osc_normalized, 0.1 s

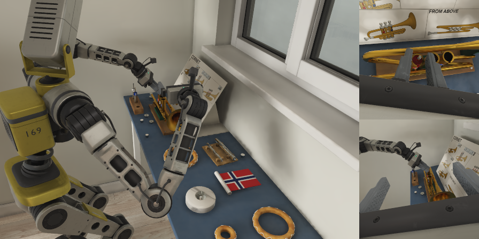R 397 -206 348, 42 91 -7, 91 -42 2, 110. L 574 141 138, 53 -42 -74, -62 -78 0, 24. Base. Camera -200 -924 763, 56 65 -52, 77 -64 2

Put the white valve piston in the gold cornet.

[0.000, 0.000, 0.000, 0.000, 0.000, 0.000, -1.00, -0.037, 0.048, 0.049, 0.001, -0.001, 0.013, 0.57, 0.000, 0.000, 0.000]
